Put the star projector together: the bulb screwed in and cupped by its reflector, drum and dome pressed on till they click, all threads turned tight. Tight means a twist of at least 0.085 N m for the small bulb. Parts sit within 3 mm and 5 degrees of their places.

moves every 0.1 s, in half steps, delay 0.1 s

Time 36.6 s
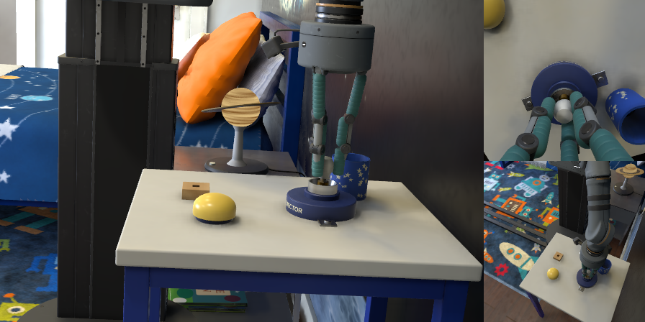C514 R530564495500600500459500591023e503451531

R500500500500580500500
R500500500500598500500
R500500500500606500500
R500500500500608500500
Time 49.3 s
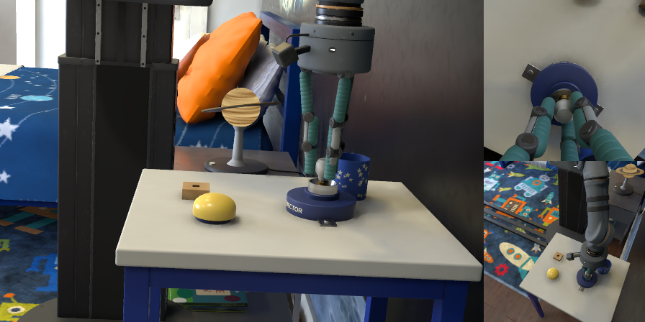C514 R530565495500600500403500523024e502452529

R500500500500574500500
R500500500500598500500e511498509
R500500500500610500500
R500500500500612500500
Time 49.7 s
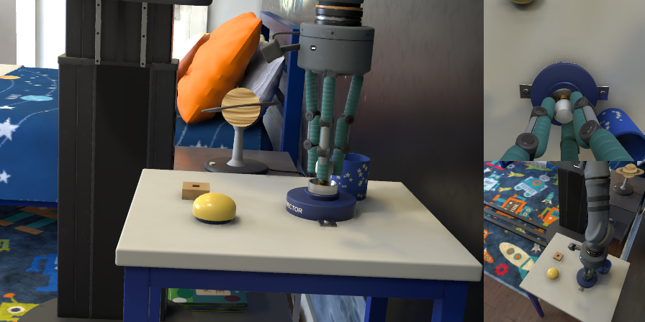C514 R530565495500600500434500575023e503452530

R500500500500612500500
R500500500500610500500
R500500500500610500500
R500500500501610498500
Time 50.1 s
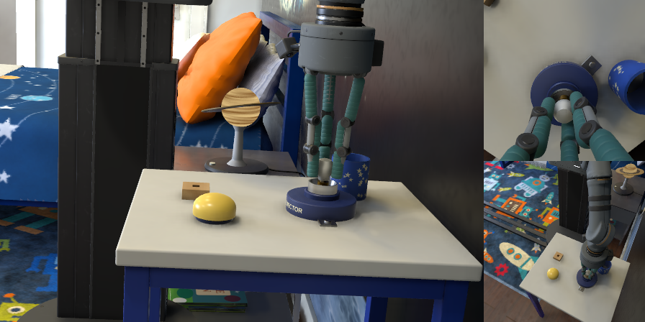C514 R530565495500600500512500599023e504452532

R500500500501610498500
R500500500500612500500
R500500500500612500500
R499500502500610500500
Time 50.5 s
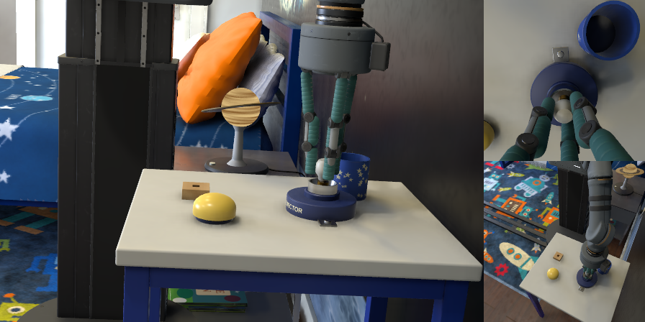C514 R530565495500600500582500557023e505453533

R499500502500610500500e505512515
R499500502501612498500
R499500502500610500500
R499500502502610501500
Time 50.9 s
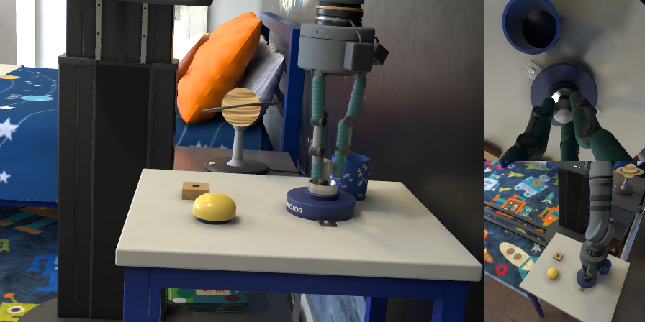C514 R530565495500600500597500477023e506455535

R499500502500610500500
R499500502500610500500
R499500502500612500500
R499500502500612500500
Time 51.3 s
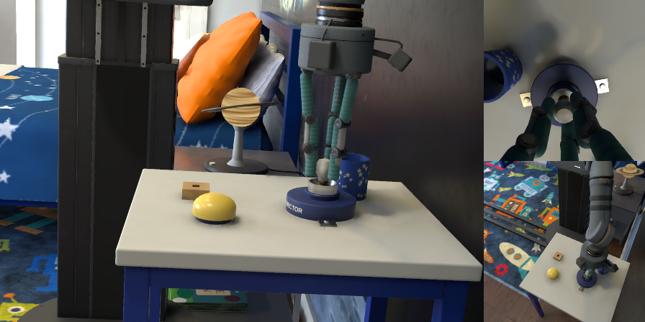C514 R530565495500600500548500412023e506457537

R499500502500610500500
R499500502501610498500
R499500502501594498500e498514511
R499500502500572500500
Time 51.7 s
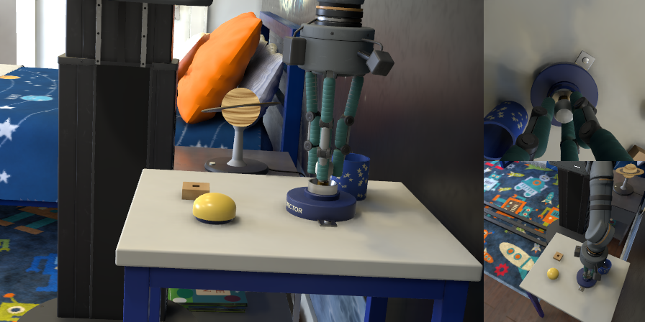C514 R530565495500600500469500405023e506459539

R499500502500544500500
hold
hold
R499500502500498500510
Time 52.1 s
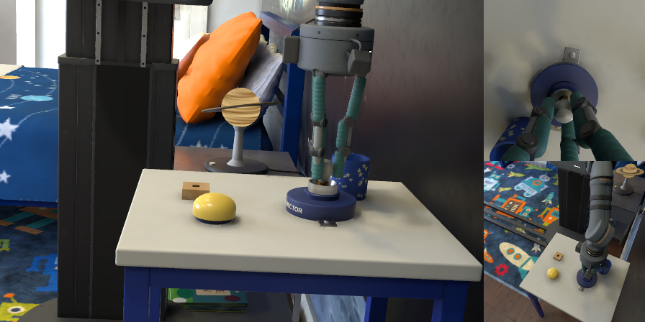C514 R530565495500600500445500417023e506460540

R499500502502498501508
R500500500
hold
hold
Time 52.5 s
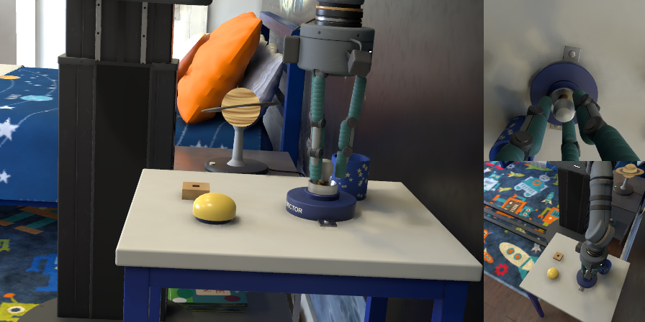C514 R530565496500600500445500416032e506461540

R500500500498480499500
R500500500498452499500
R500500500500424500500
R500500500500404500500
